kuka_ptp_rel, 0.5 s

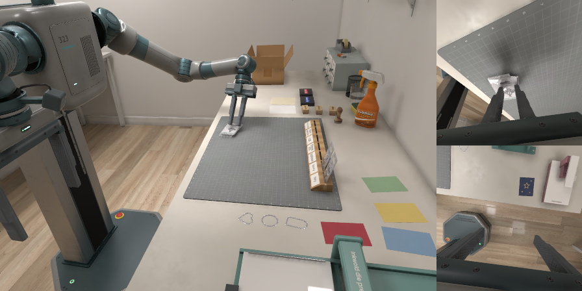R joints 13 111 -20 128 -77 73 -150, 366 -506 242, 0 0 -100, 0 -100 0, 128. L joints 34 44 -29 90 87 -96 103, 558 290 35, -14 -54 -83, 97 -24 -1, 28. Torso joints 692. Base. Camera 773 -828 564, -22 84 -49, 97 22 -7

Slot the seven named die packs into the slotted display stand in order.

L: PTP_REL {A1 0.40, A2 0.69, A3 0.28, A4 -2.67, A5 0.45, A6 -0.42, A7 -2.79}
